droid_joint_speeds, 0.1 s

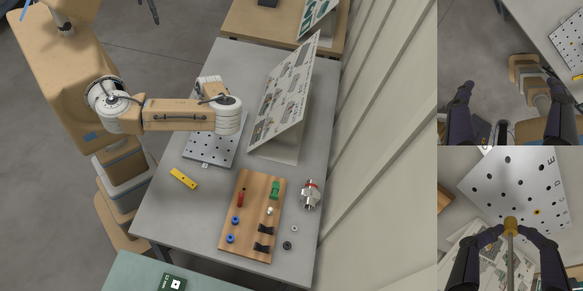R joints 91 38 -115 117 -61 -26 71, 384 -248 117, 28 4 -96, -6 100 2, 19, tips 0 -17 145, 0 18 145. L joints 135 27 -107 108 -83 39 -104, 347 217 396, 0 0 -100, 0 -100 0, 126, tips 0 75 146, 0 -74 147. Torso joints 667. Base. Camera -55 -905 1207, 30 46 -84, 84 -55 0

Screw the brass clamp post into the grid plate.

[-0.25, -0.43, -0.01, -0.35, 0.46, -0.14, -0.97, 0.96, 0.000, 0.000, 0.000, 0.000, 0.000, 0.000, 0.00, 0.00, 0.00, 0.00, 0.00, 0.00, 0.00, 0.00, 0.000, 0.000, 0.000, 0.000, 0.000, 0.000, 0.000, 0.000, 0.000, 0.00]
